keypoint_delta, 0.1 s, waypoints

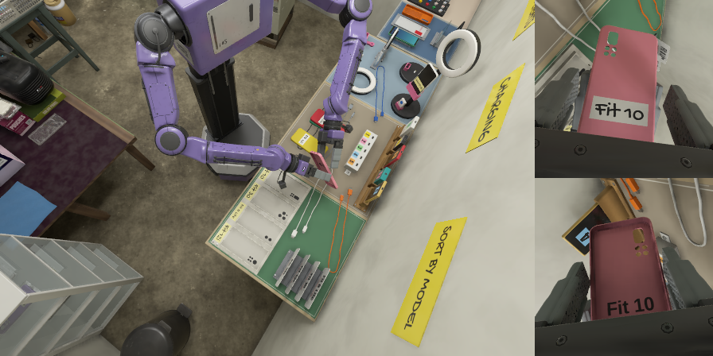R 248 858 311, 90 41 -14, -28 80 54, 77. L 268 838 352, -6 54 -84, 29 -79 -54, 89. Base. Camera 978, 5 95 32, 100 -5 0

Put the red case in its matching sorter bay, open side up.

R464496482505519529476523470 L516489552500520504538517521 B500500500
